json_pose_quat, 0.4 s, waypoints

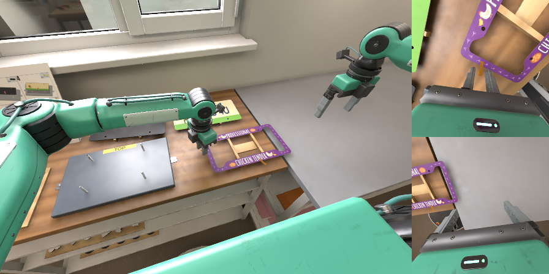R 429 -551 174, 0 0 -100, 0 -100 0, 110. L 502 -116 29, 1 0 -100, -95 -32 -1, 24. Base. Head -16 48. Camera 130 -25 526, 64 -18 -75, -28 -96 0
{"right": {"position": [0.429, -0.551, 0.174], "rotation": [0.001, -1.000, 0.000, 0.001], "gripper": 0.110}, "left": {"position": [0.502, -0.116, 0.029], "rotation": [0.001, -0.811, 0.585, -0.002], "gripper": 0.024}, "base": [0.000, 0.000, 0.000], "head": [-0.281, 0.839]}

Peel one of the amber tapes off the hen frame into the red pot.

{"right": {"rotation": [0.000, -1.000, 0.000, 0.001]}, "left": {"position": [0.503, -0.116, 0.029], "gripper": 0.000}, "head": [-0.282, 0.838]}
